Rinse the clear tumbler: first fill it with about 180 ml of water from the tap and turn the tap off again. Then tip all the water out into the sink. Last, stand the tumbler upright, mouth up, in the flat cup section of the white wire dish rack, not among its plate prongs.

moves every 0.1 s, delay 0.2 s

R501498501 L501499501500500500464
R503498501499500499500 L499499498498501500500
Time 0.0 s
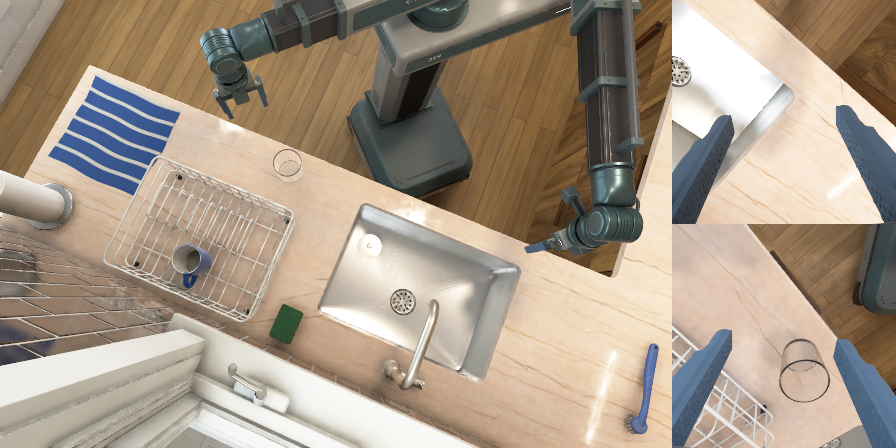C580 R445745365500600499593500537080e468682374 L624744280501600500593499537080e627682305

R505498500497501499500 L495499492496502499500
R509498500492502497500 L488498483493505498500
R513496500488503495500 L482497473489508497500
R516494499484504494500 L477495466486510496500
R518491498483504494500 L475492462484511496500
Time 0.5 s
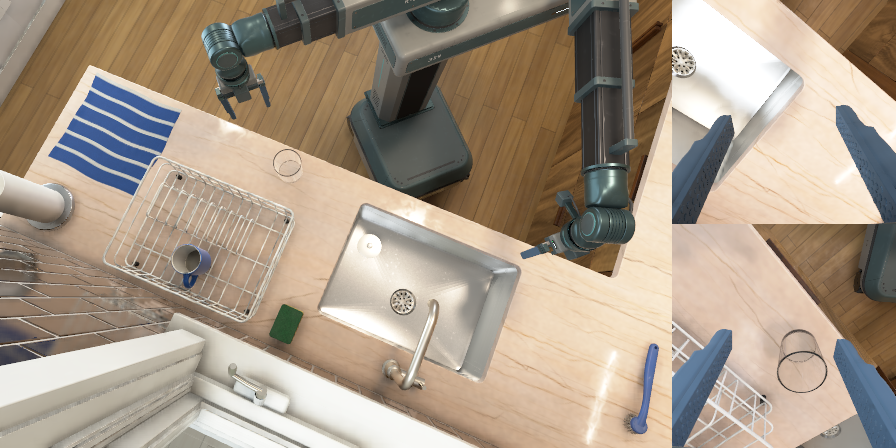C580 R447744364503600492594500535080e468682377 L620744275502600493595500532080e624682304

R519488498482504494500 L473490461483511496500
R518485498482505494500 L473488461483511497500
R517483499482505495500 L473486462483511498500
R517482499483504496500 L473484462483512499500
R514483499486503496500 L472482462483512500500
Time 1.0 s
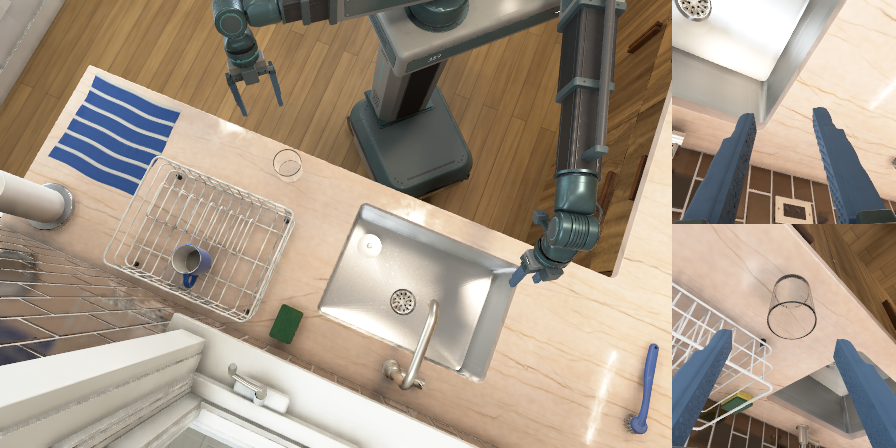C580 R456739363511592461596500527080e472682391 L607740255505594465599500513044e610682301

R510487499490502497500 L471480461482511500500
R505492500494502499500 L471478461482511501500
L472476462483511501500
L472474463483512502500
L471472463483512503500
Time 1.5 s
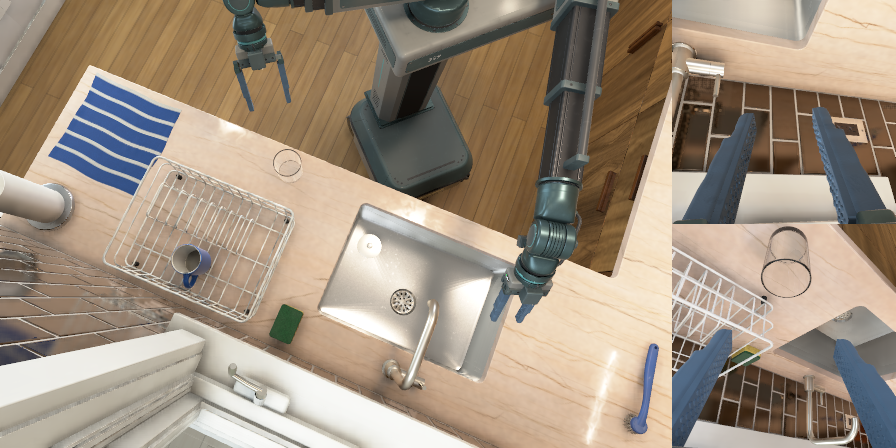C580 R461733362513582444597500522080e477682400 L591731234495579438600500492044e602682297

L470471463483511503500
L470470463483511504500
L471469465484511505500
L474469467485511505500
L478473473487509504500
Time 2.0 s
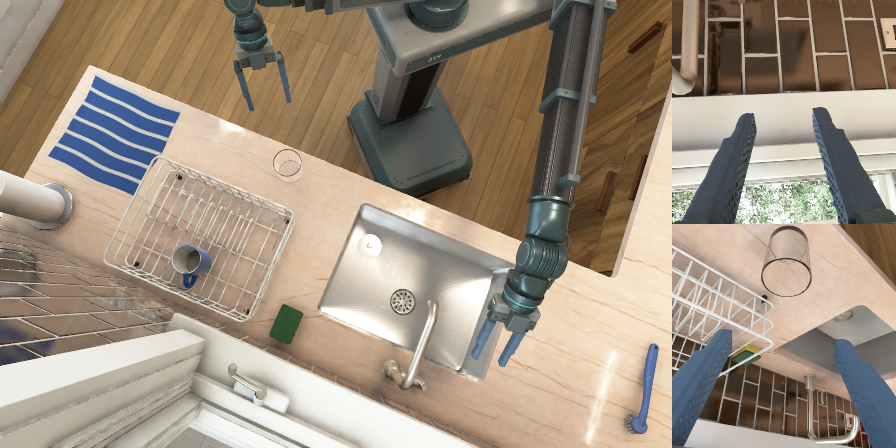C580 R461733362513582444597500522080e477682401 L576719216478559422596500473044e597682289

L485479481491506503500
R501498501 L492487490495503503500
hold
L500497501499501500500
hold
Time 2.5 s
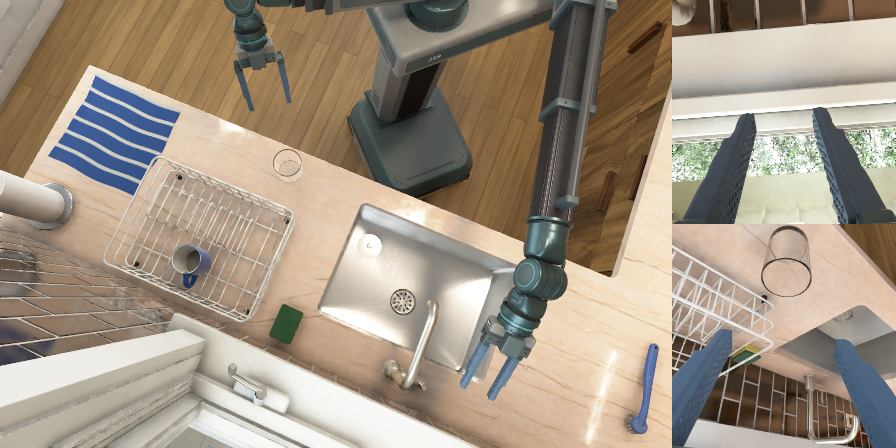C580 R461733362513582444597500522080e477682401 L566708203464542417592500460044e596682280

L501498501500500500500
L501498501
hold
R501499501 L501500502
R501503501e498505499 L501503502e500505500
R501509501e498511500 L501509501e500511500
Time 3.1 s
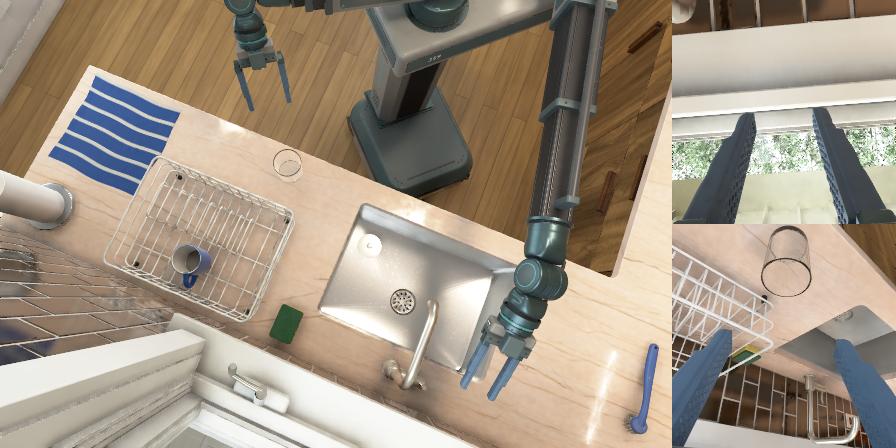C580 R461733362513582444597500522080e477682401 L566708204464542417592500460044e596682280

R501515501e498517500 L500515501e500517500
R501520500e498520499 L500520501e499520499
R501524501e499523498 L501524501e499523499
R500528501e499523497 L501528501e500523498
R500527501e499523497 L501527501e500523498
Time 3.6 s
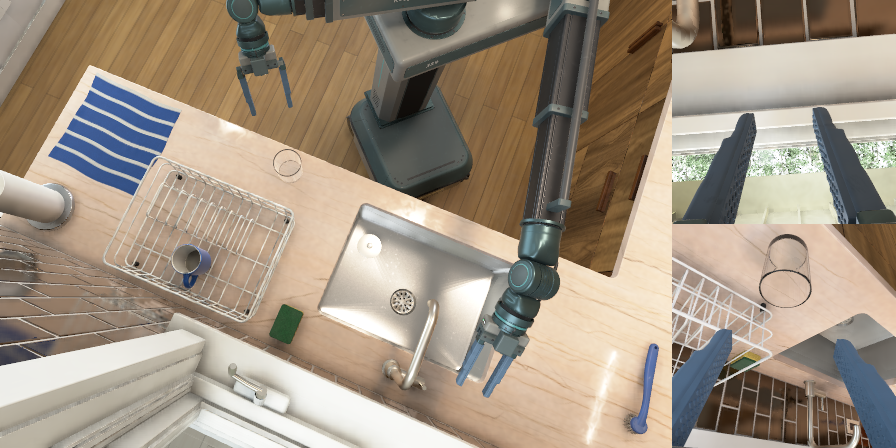C580 R461741362512582444597500522080e477688400 L566716204464542417592500460044e596688280

R501526501e499523498 L501525501e500523499
R501525501e499523499 L501523501e500523500
R501526501e499523499 L501524501e500523499
R501526501e499523499 L501524501e500523499
R501525501e499523499 L501524501e500523499
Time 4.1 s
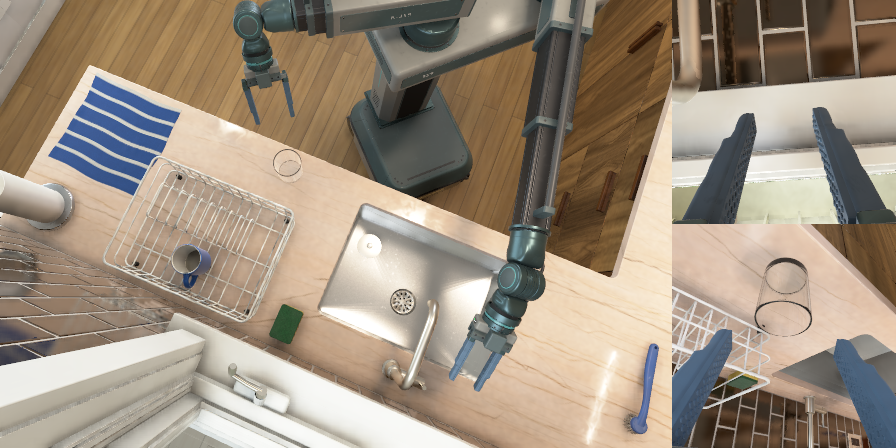C580 R461754362512583446597500522080e478700400 L566729204464543417592500460044e596700279

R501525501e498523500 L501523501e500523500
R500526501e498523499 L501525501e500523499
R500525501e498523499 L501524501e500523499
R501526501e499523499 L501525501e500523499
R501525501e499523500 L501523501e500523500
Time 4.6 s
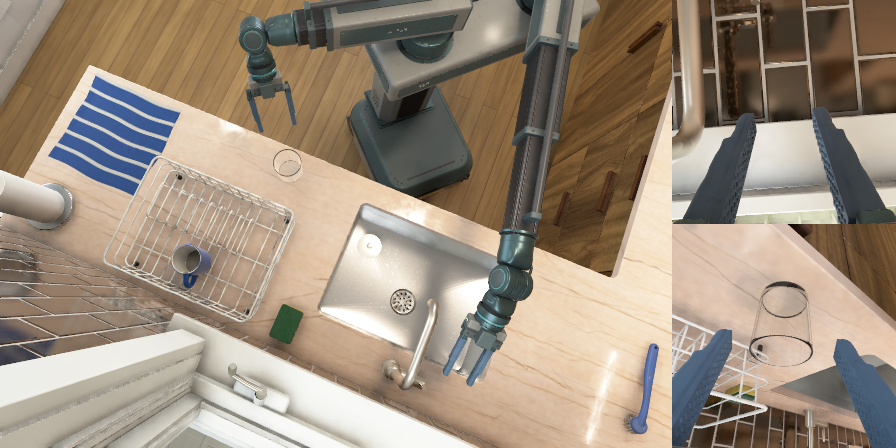C580 R461767362512583446597500522080e478713400 L566742204464543417592500460044e596713279

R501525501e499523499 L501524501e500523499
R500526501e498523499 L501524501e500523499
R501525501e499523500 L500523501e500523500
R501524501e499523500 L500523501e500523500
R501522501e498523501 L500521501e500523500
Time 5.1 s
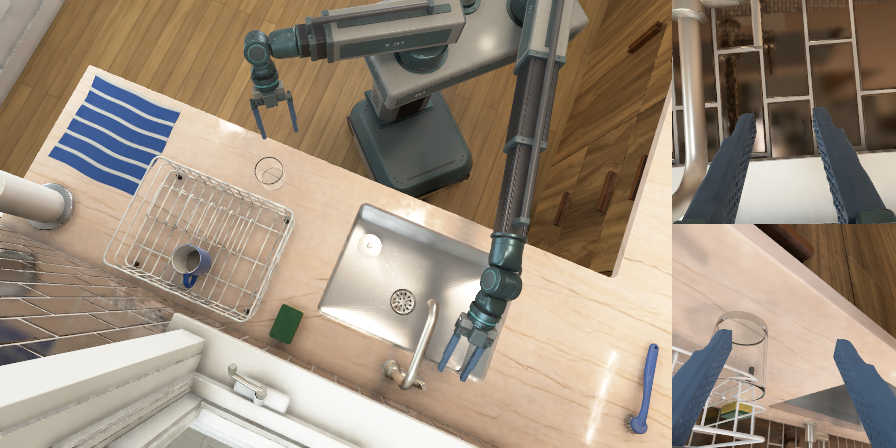C580 R461778362512583446597500522080e478725400 L566753204464543417592500460044e596725279

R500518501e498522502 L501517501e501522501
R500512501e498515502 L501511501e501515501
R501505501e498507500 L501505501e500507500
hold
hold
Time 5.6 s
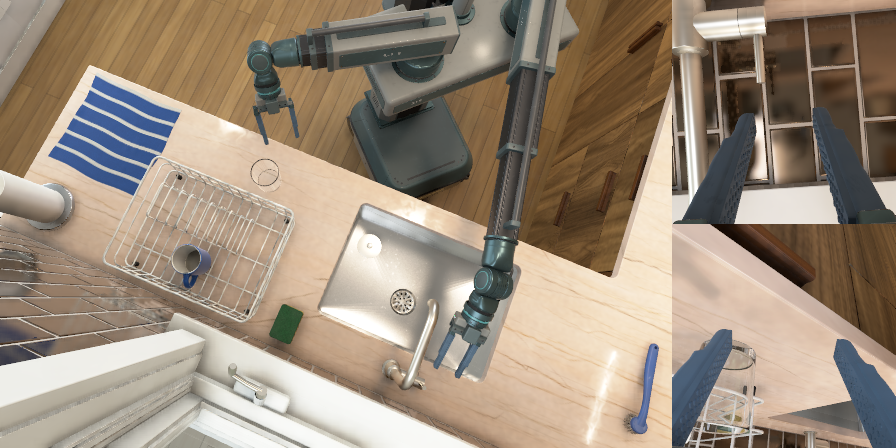C580 R461789362513582444597500522080e477737400 L566763204464542417592500460044e596737280

R500498500
R497498497
R493499492
R487499485
R482500479501500500500 L501498501
R479500475
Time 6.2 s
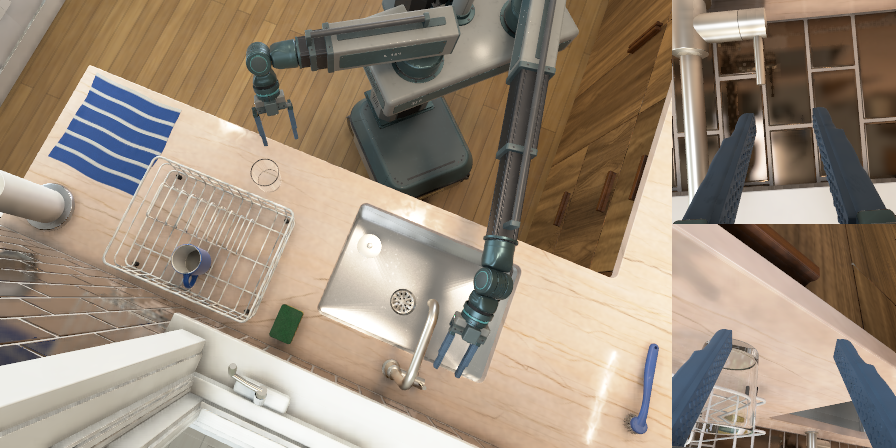C580 R459789360513582444597500522080e476737399 L566763204464542417592500460044e596737279

R479499474
R483499474500500500500
R489499476
R497499477
R503498478500500501500
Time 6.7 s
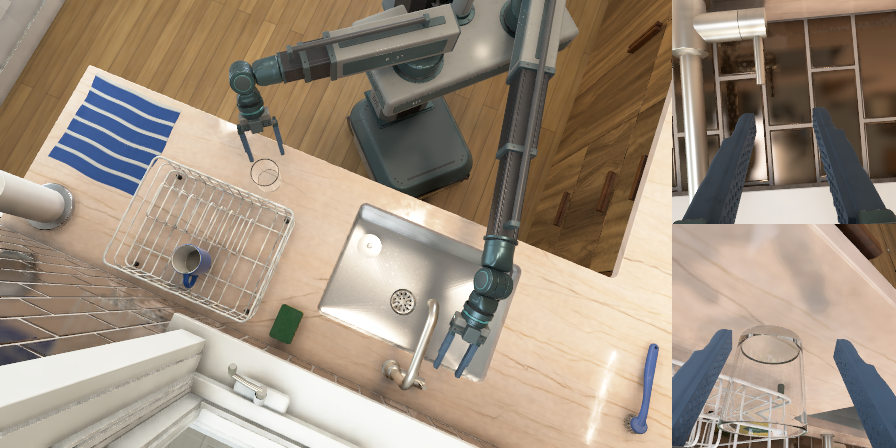C580 R450789349513583445597500522080e465737388 L566763204464542417592500460044e596737280

R505498479
R506498481
R505498484
R504498486
R503498490
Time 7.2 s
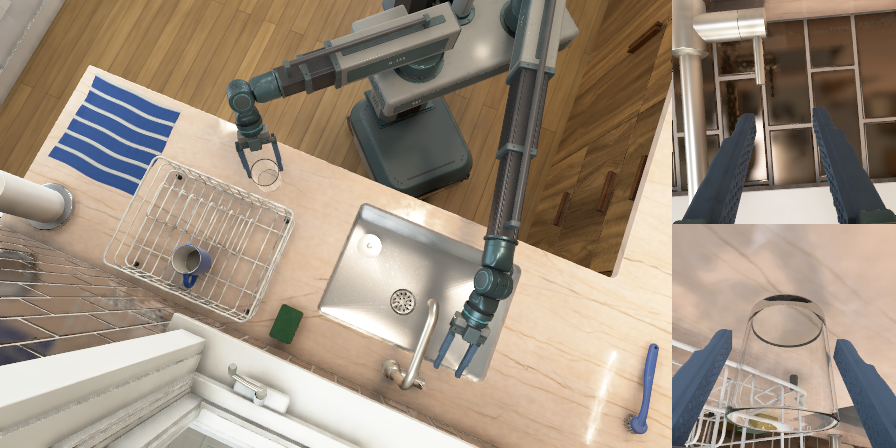C580 R449789336512583446597500523080e465737378 L566763204464542417592500460044e596737280

R502498494
hold
hold
R501498501500500500460
R501498501500500500460
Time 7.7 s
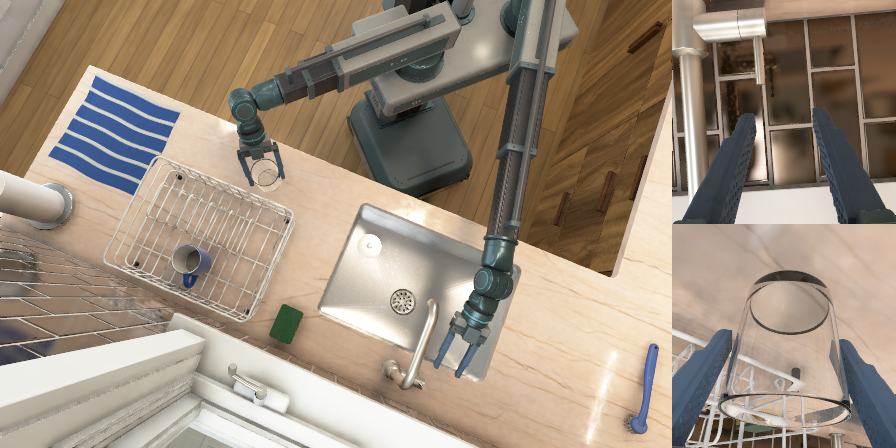C580 R451789331512583446597500523080e466737374 L566763204464542417592500460044e596737280

R501498501500500500460
hold
hold
R500498501500500500490
R500498501500500500490
R500498501500500500490
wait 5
R501497501
R501493501e499495500 L500493501e500495500
R501486501e499488500 L500486501e500488500
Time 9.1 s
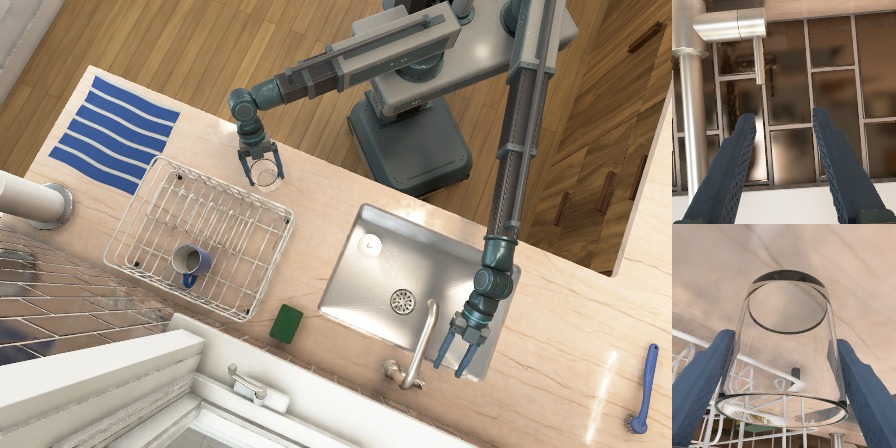C580 R450789331513583446597500523076e466737374 L566763204464542417592500460044e596737280

R501482501e499484500 L501482502e500484500
R501484501e499487501 L501485502e500487500
L501492501
hold
hold
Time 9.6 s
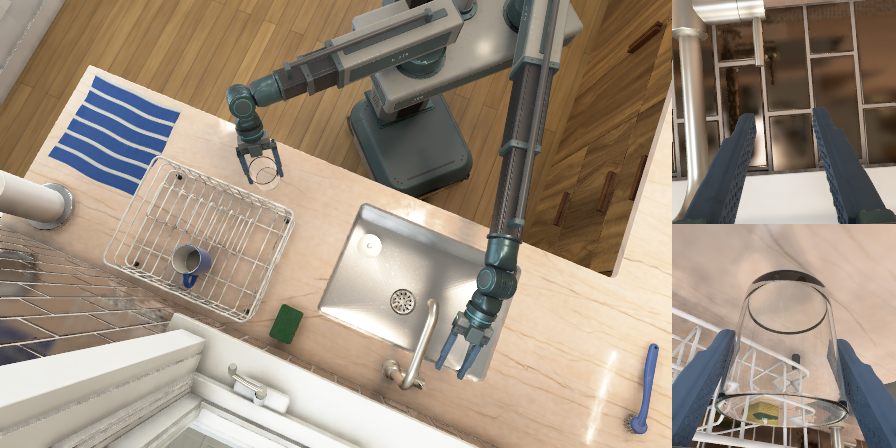C580 R451784331513583446597500523076e466732374 L566758204464542417592500460044e596732280

hold
R507497498 L498499499
R516497492 L495501497501500500500
R529497484500501500500 L490504493503500499500
R540498478500502500500 L486507490504500498500
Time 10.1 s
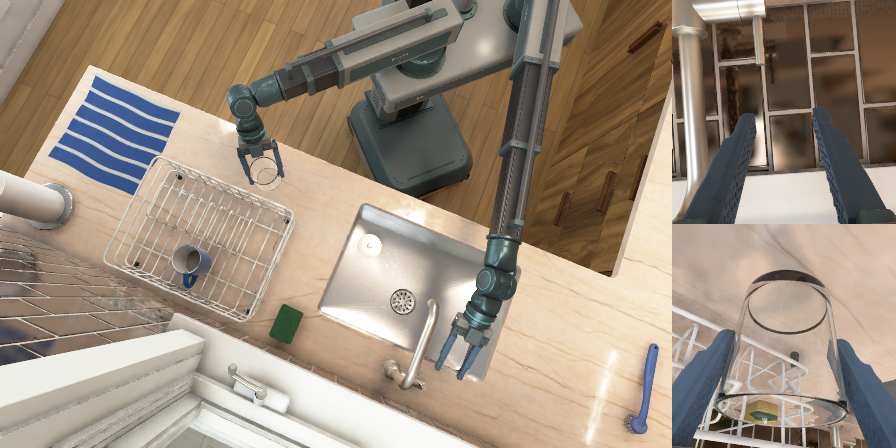C580 R452784330513583446597500523076e466731374 L565758203464542417592500460044e596731279

R547498474 L483507487504500498500
R549497472500501500500 L484506486503500499500
R550497471499502500500 L487503486502500499500
R550497471 L490501487
R548497470500501500500 L494499488
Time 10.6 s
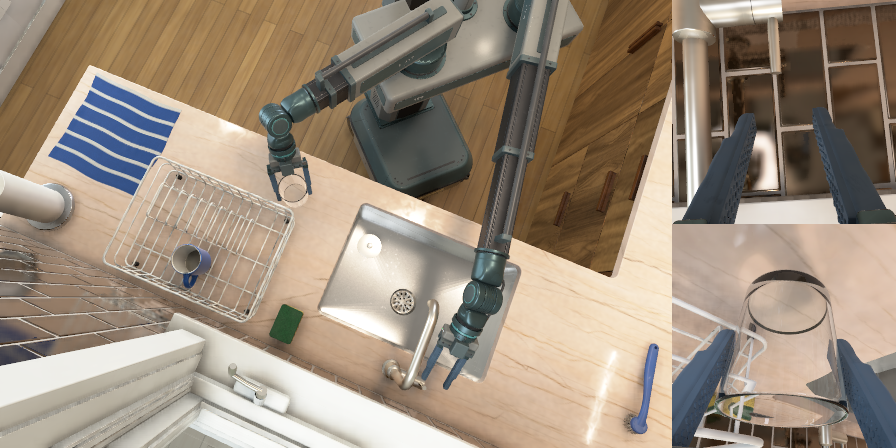C580 R474784317511583446598500520076e485731366 L557762197465548420592500460044e588731271

R546498468500502500500 L495498489
R545498465 L497498492
R545497464499501500500 L498498495
R546497465499501499500
R547497467499502499500
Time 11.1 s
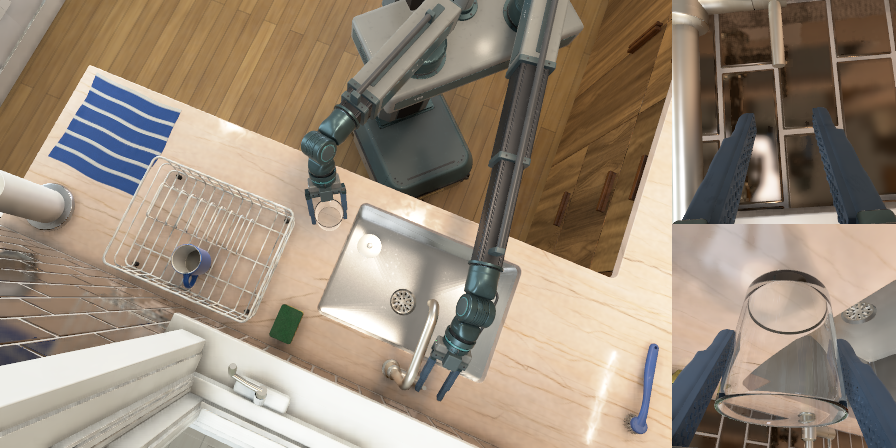C580 R498784299509583446599501517076e507731354 L554763191465549420592500460044e584731264

R546497468
R544498467499501500500
R542498464500502500500
R541498461
R540497459500501500500
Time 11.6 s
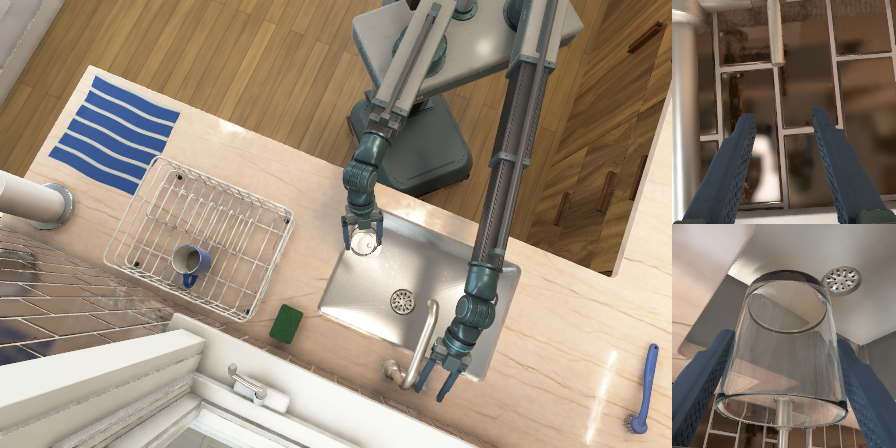C580 R521784281508583445599500514076e525731340 L554763190465549420592500460044e584731264

R539496459500501500500
R539496459500502500500
R539497460
R539497461500501500500
R536496465500501499500
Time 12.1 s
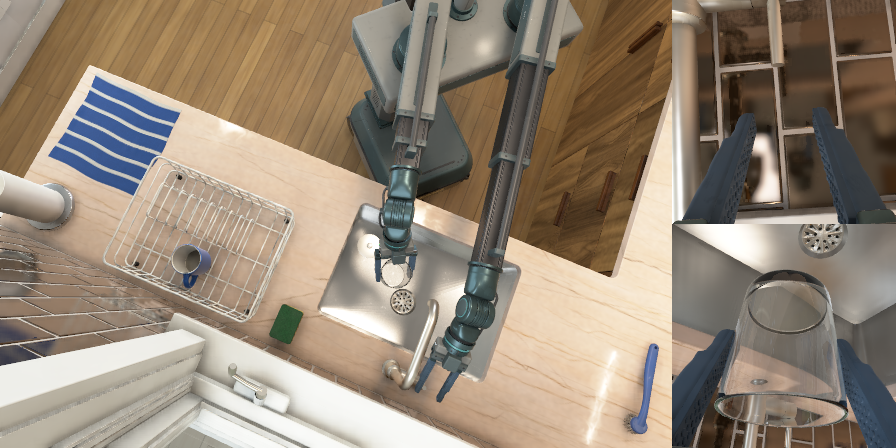C580 R541784259505583445599500511076e541732320 L554763190465549420592500460044e584732264

R527496474
R517497483500501500500
R508497493
R503497499500500500500
hold
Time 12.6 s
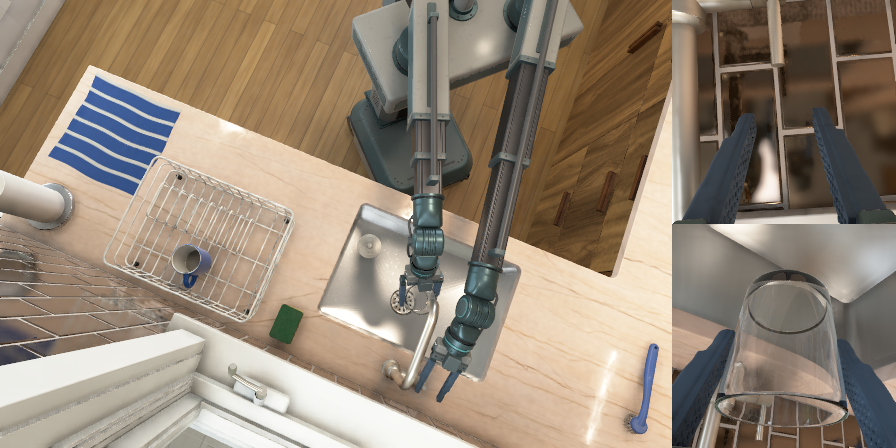C580 R555784244505583445600500509076e553732304 L554763190465549420592500460044e584732264

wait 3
R500499501 L501500501
R500506501e500508500 L501507501e500508498
R501515502e500517499 L501516501500500500500e500517499
R501522502e500522499 L500523501e500522498
R501525501e500524497 L500525502e500524498
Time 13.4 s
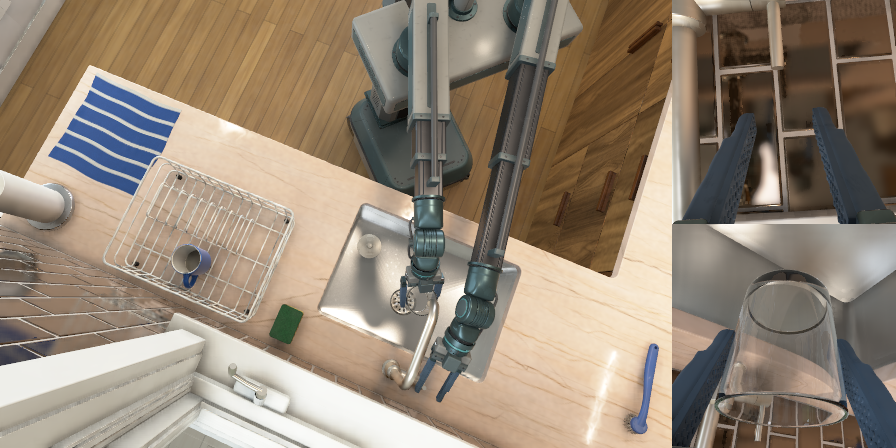C580 R555785243505583445600500509076e554733303 L554764190465549420592500460044e584733264

R500523501e500523498 L500523502e500523499
R500518502e500522501 L501518502e501522500
R500509502e500513501 L501509501e501513500
hold
hold
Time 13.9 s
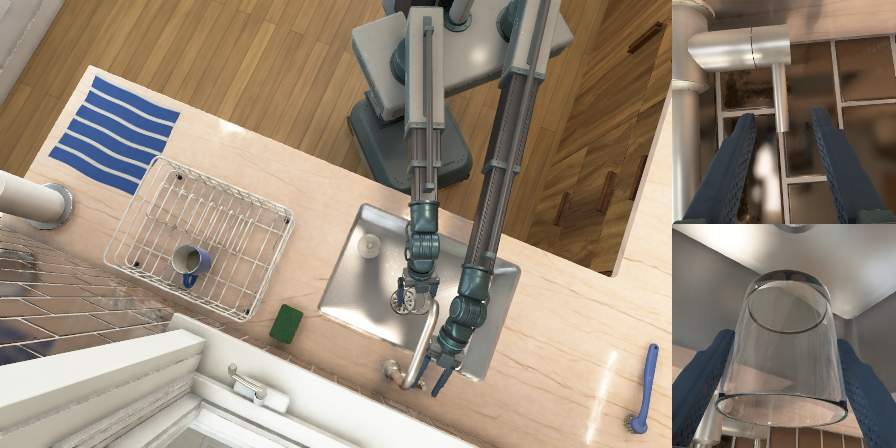C580 R555797244505583445600500509076e554745303 L554776190465549420592500460044e584745264

hold
hold
L500498502500500500460
L500498502500500500460
L500497501500500500460
L501497501500500501463
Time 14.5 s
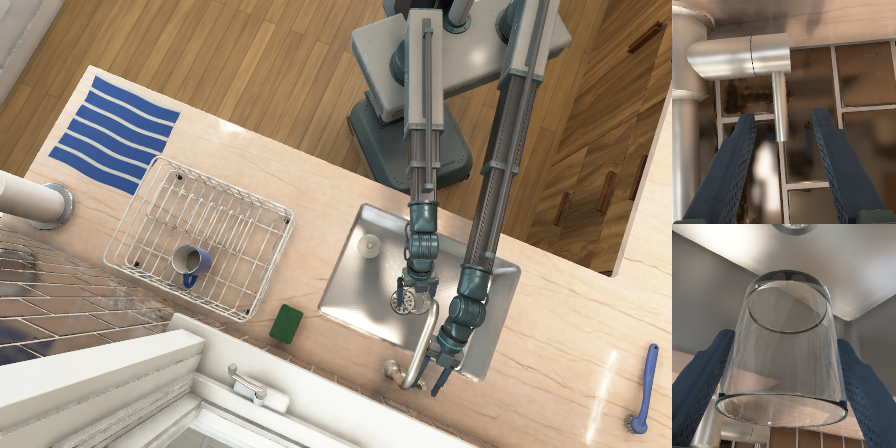C580 R555798244505583445600500509076e554746303 L554777190465549420592500460044e584746264

hold
hold
hold
L502497501500500500500
hold
hold
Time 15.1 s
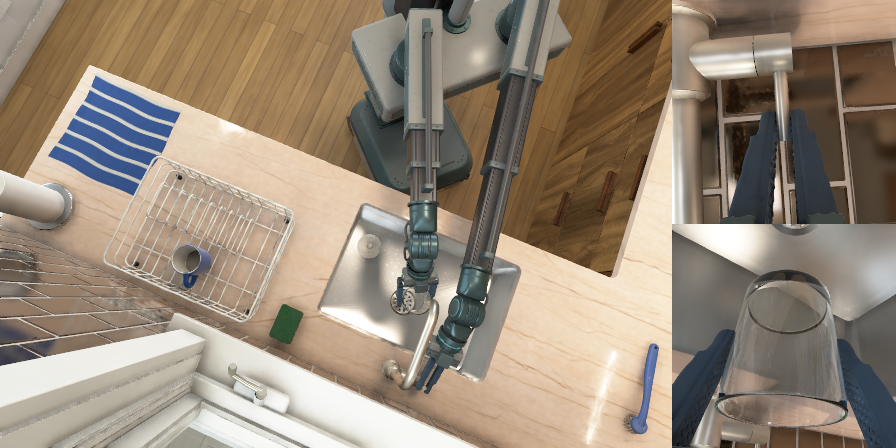C580 R555798244505583445600500509076e554746303 L554777190465549420592500460010e584746264

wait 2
L503498506
L505499511
R501497502 L507500515501500500500
L508502517503500500500
R501497502 L508504517504499500500
L507505515504499499500
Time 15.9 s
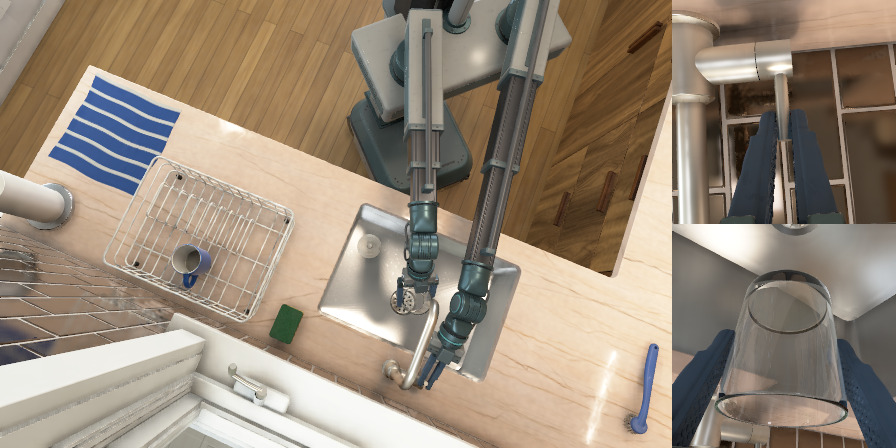C580 R555798243505583445600500509076e554746303 L555777193465549420591499460010e585746266

L505504511
hold
hold
hold
hold
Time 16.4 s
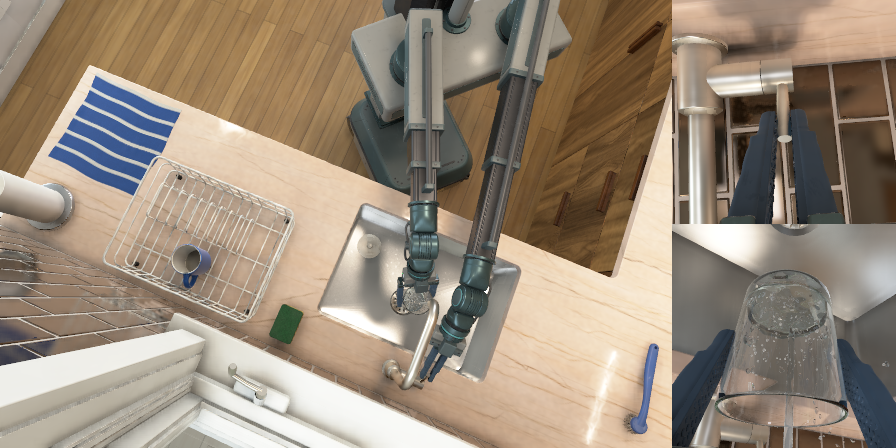C580 R555798244505583445600500509076e554746303 L557779197466552422592500460010e586746270

hold
hold
hold
hold
hold
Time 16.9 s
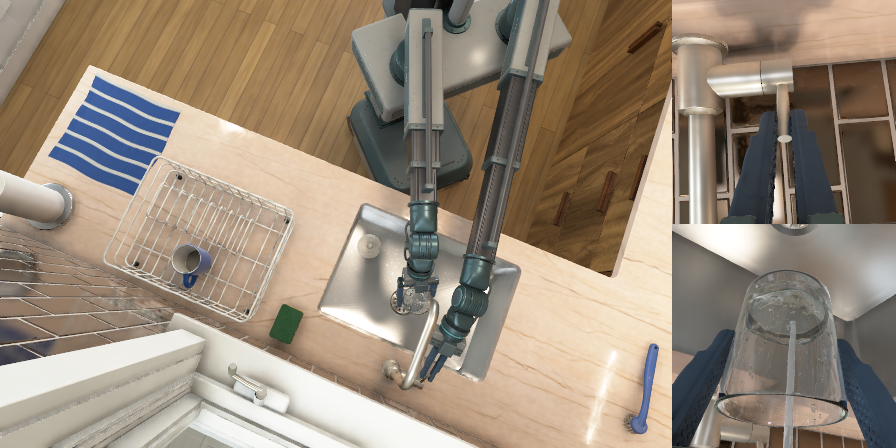C580 R555798244505583445600500509076e554746303 L557779197466552422592500460010e586746270

hold
hold
hold
hold
hold
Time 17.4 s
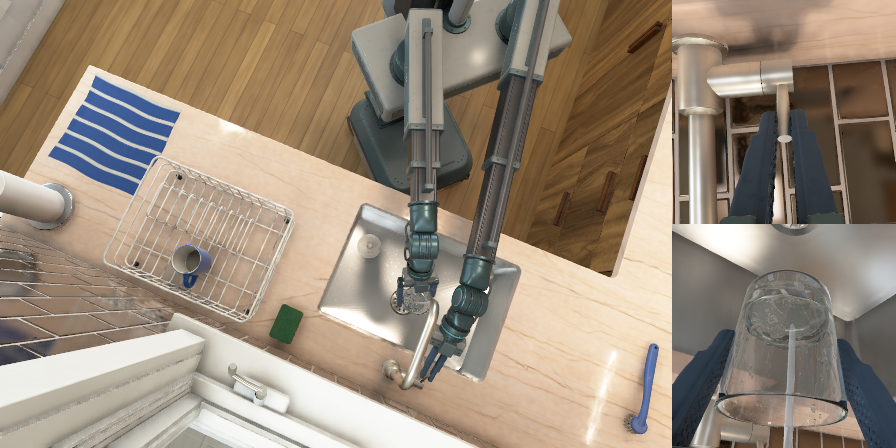C580 R555798244505583445600500509076e554746303 L557779197466552422592500460010e586746270

hold
hold
hold
hold
hold
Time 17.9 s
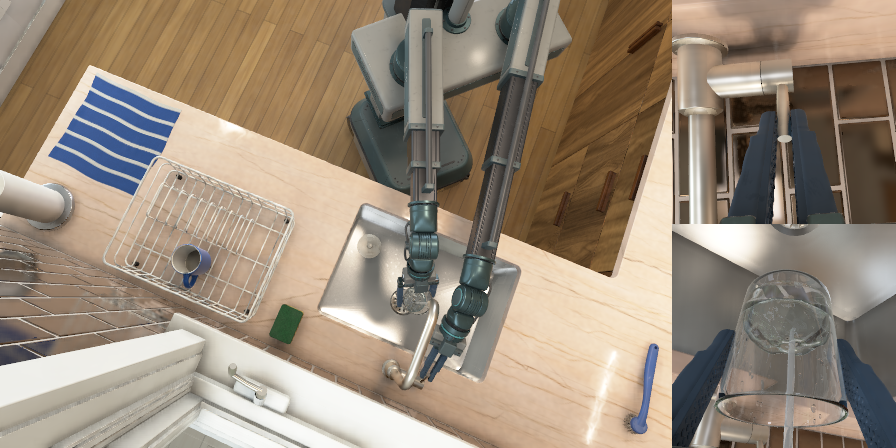C580 R555798244505583445600500509076e554746303 L557779197466552422592500460010e586746270

hold
hold
hold
hold
hold
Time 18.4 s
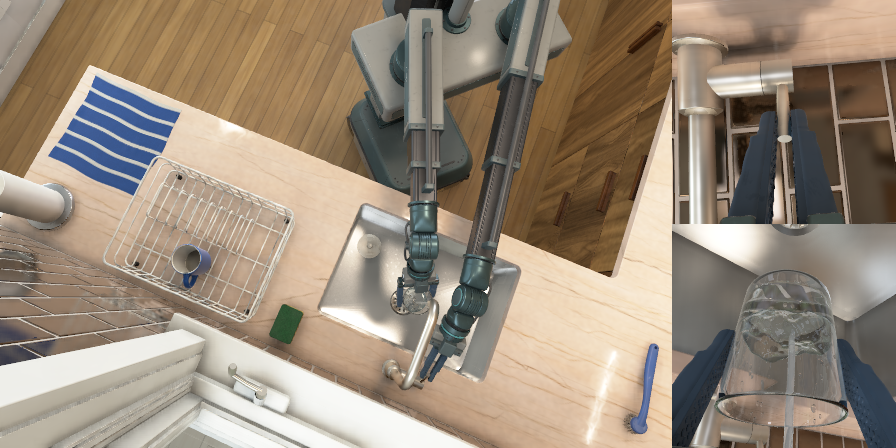C580 R555798244505583445600500509076e554746303 L557779197466552422592500460010e586746270

hold
hold
hold
hold
hold
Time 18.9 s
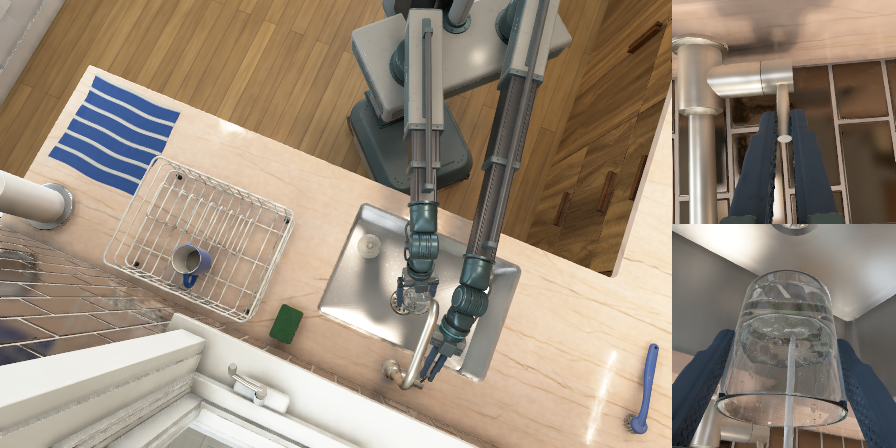C580 R555798244505583445600500509076e554746303 L557779197466552422592500460010e586746270

hold
hold
hold
hold
hold
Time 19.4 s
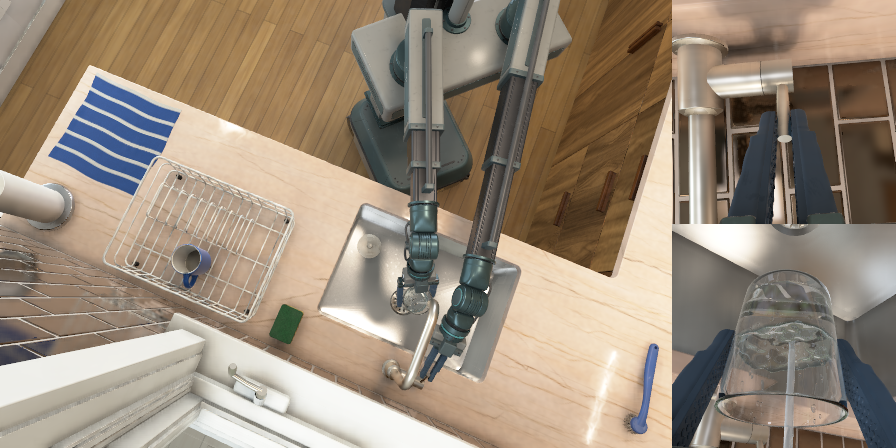C580 R555798244505583445600500509076e554746303 L557779197466552422592500460010e586746270

hold
hold
L502499502
L500497499500500501500
L499495495499500501500
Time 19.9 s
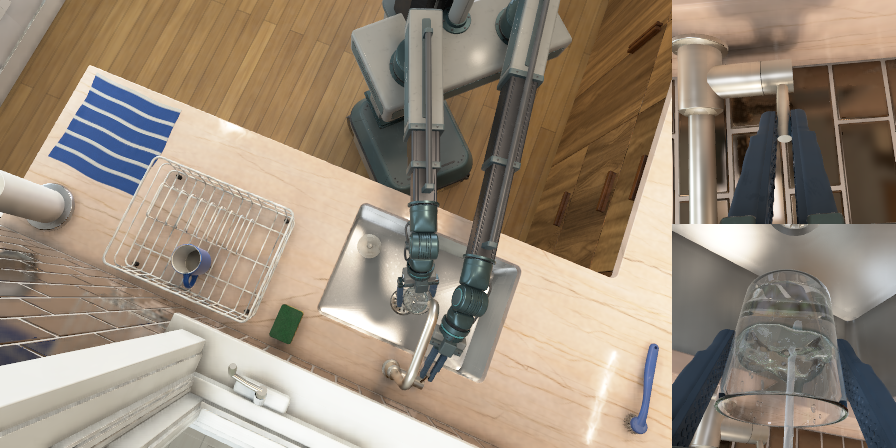C580 R555798244505583445600500509076e554746303 L557779197466552422592500460010e586746270

L496493490497500502500
L494491485
L493493483497501502500
L494494483
L496496488
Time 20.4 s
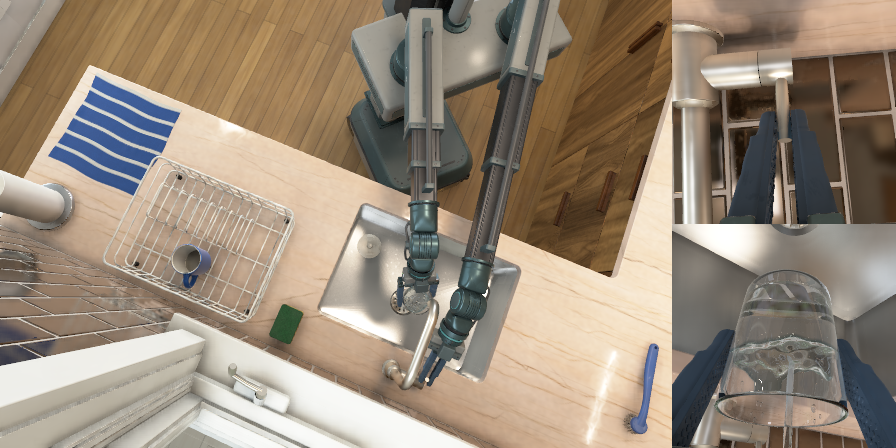C580 R555798244505583445600500509076e554746303 L555778194466551421592500460010e585746267

L498497493
L499497496
L499497497
L499497496
hold
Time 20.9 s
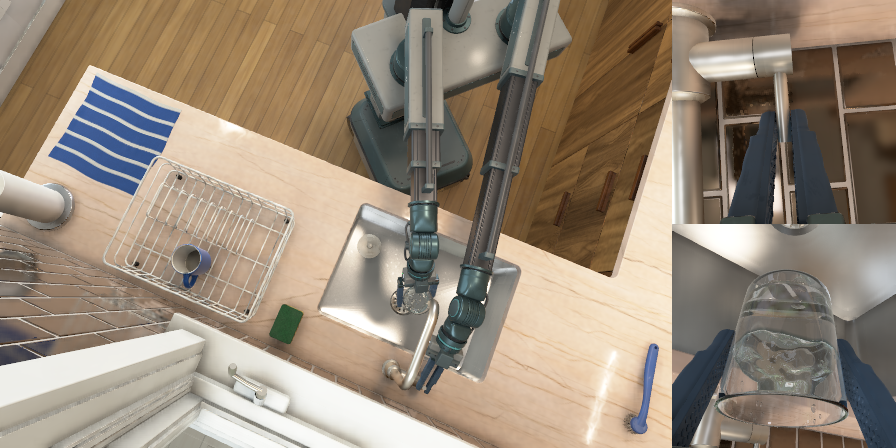C580 R555798244505583445600500509076e554746303 L554777190465550421591500459010e583746263

hold
R495498504499496504500 L499497496499499501534
R489498507499491508500
R479498512499484514500
R471498516499479520500
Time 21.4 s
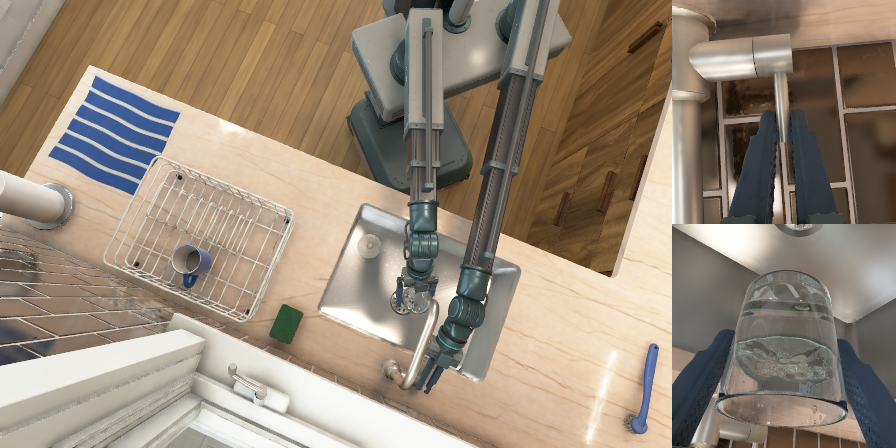C580 R555798244505583445599502511076e554746303 L554777190465550421592500460010e583746263

R466497520500475524500
R465497521501473526500
R467497519502472526500
R471497516502473524500
R480496511502473522500
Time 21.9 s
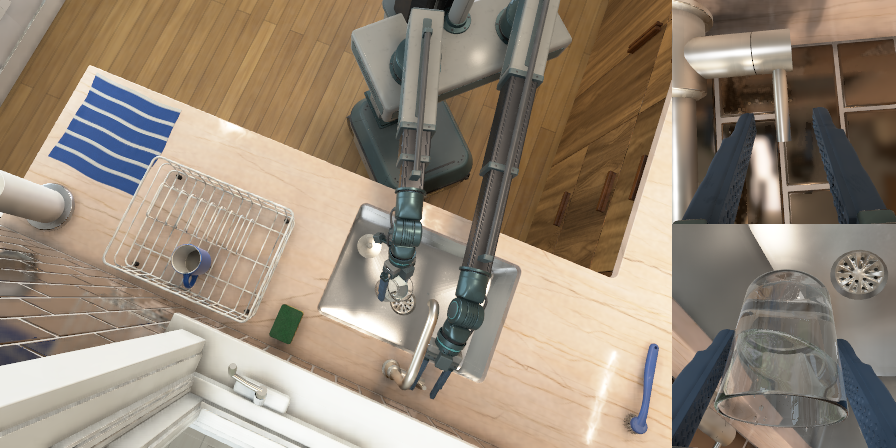C580 R538798252495583445577538551076e546746311 L553777189465549420592500460044e583746262

R489496506502472521500
R497496503502472520500
R500496502502473520500
R501495501502473519500 L502498504
R501495501502473519500 L503497509
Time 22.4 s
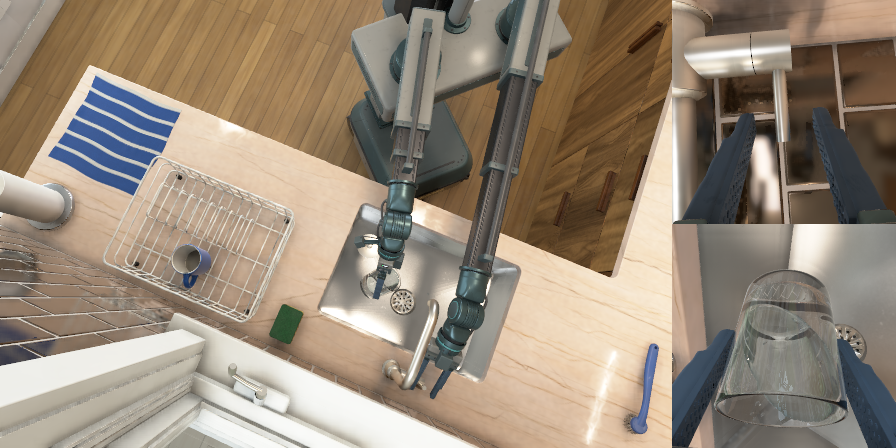C580 R531798256491582444525556579076e541746316 L553777189465549420592500460044e583746262

R500494501501473519500 L506497515
R500493501500474520500 L509497520
R500491501498475520500 L514498523
R501490501497476519500 L517498525
R501489500497476520500 L521498524
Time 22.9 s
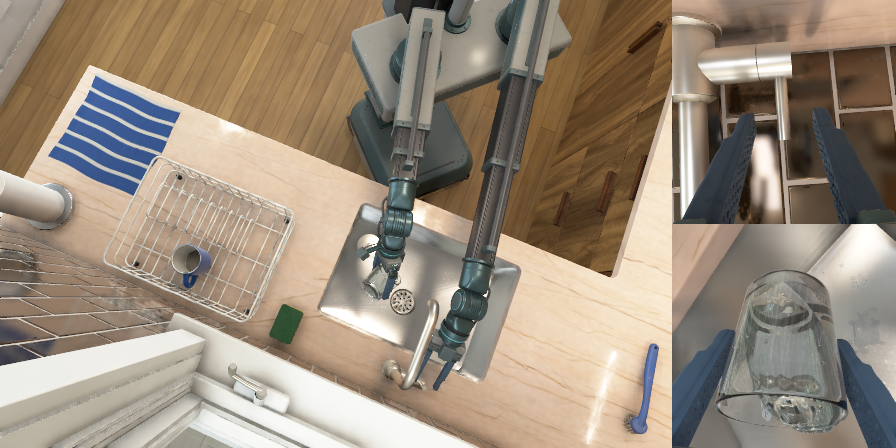C580 R531797256490580441472554579076e542746317 L555777194465549420592500460044e585746267

R500489500497477521500 L524498524
R500488500497478521500 L525498522
R500487500496480520500 L524498520
R500483499493484517500 L518498515
R500479497490489513500 L512498510
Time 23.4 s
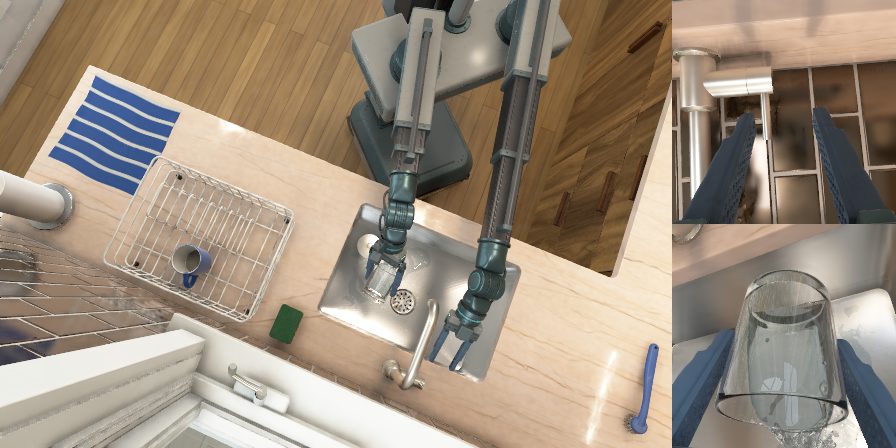C580 R531792255488573432423536552076e543746322 L568777206465549420592500460044e595746279

R500475496487494509500 L506498506
R500470494484498505500
R500467494483499503500
R499466494482500503500
R499464494482500503500
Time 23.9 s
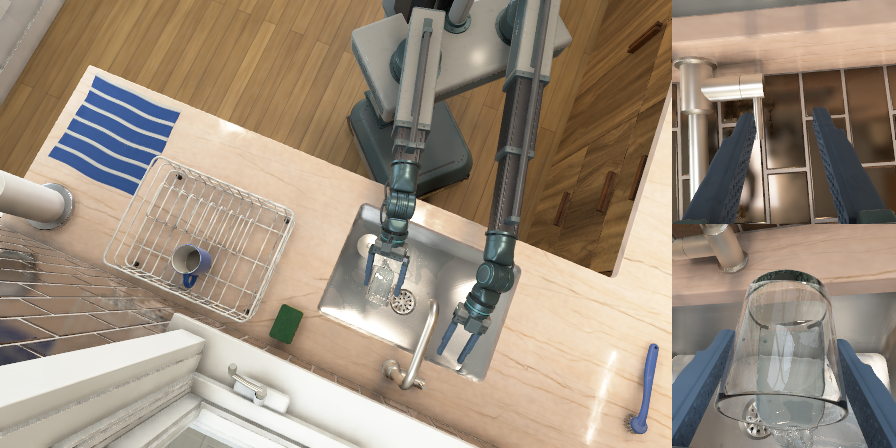C580 R530782253486557419411528535076e544746328 L572777210465549420592500460044e600746284

R500463495483500503500 L501498501
R500464495484500503500
R500466496485500502500
R500472497488500502500
R500480499492500501500
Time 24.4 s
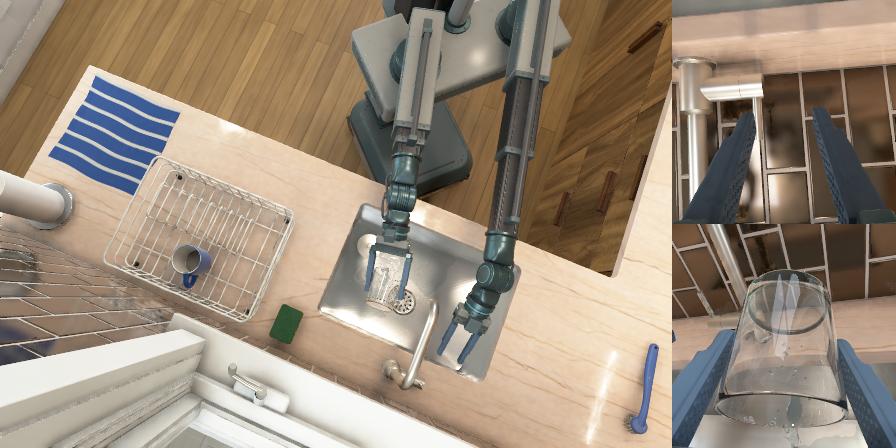C580 R530763249483527405409533525076e544746333 L572777210465549420592500460044e600746284

R501489500496500501500
hold
hold
hold
hold
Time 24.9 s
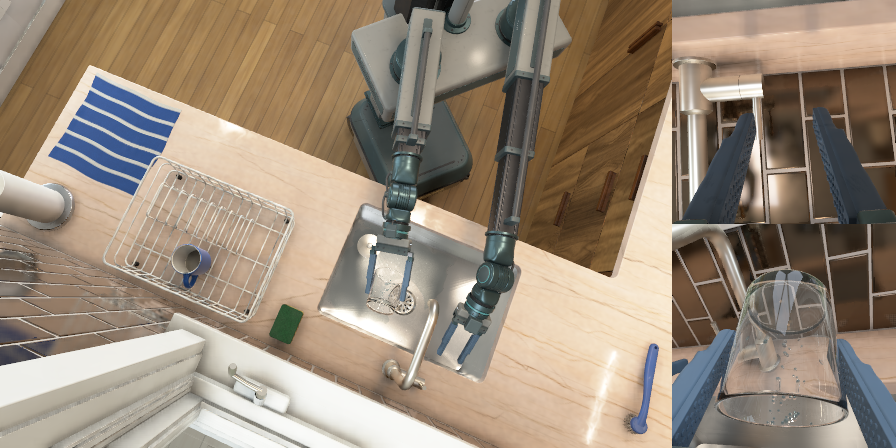C580 R529757248483517403408533522076e545746333 L572777210465549420592500460044e600746284

hold
R501496502499500500500 L501497502
hold
L501497502
hold
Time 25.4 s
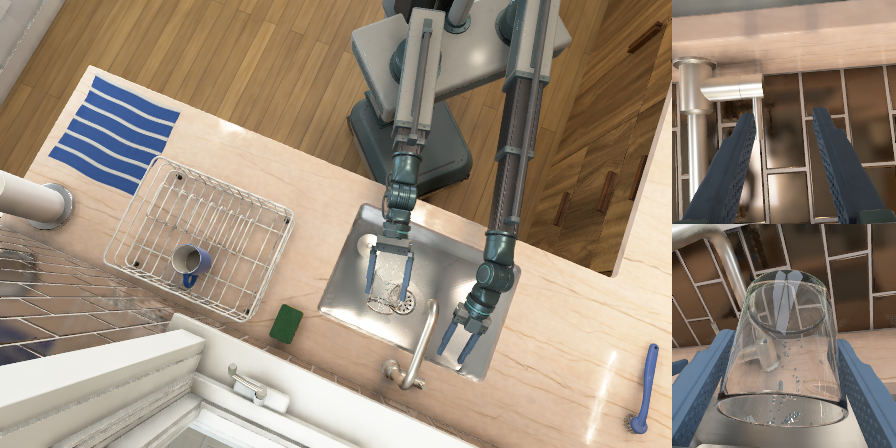C580 R530757248483517403408534522076e545746333 L572777210465549420592500460044e600746284

hold
R500497502
R500494502e499495500 L501494502e501495500
R500488502e500490500 L501488502e501490500
R501481502e500483500 L501481502e500483500
